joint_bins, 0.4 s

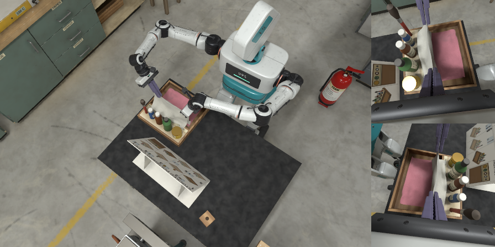R joints 93 83 -79 95 -61 91 -70, 417 -376 149, 8 49 -87, 100 -7 5, 2. L joints 108 -4 -97 75 -65 63 -19, 430 -197 147, 1 -42 -91, -100 7 -4, 3. Torso joints 271. Base. Camera 1018 300 1698, -31 -26 -91, -55 83 -5

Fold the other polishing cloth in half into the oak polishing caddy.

108 174 116 179 126 88 110 8 134 133 106 188 92 87 183 11 128 128 128 128
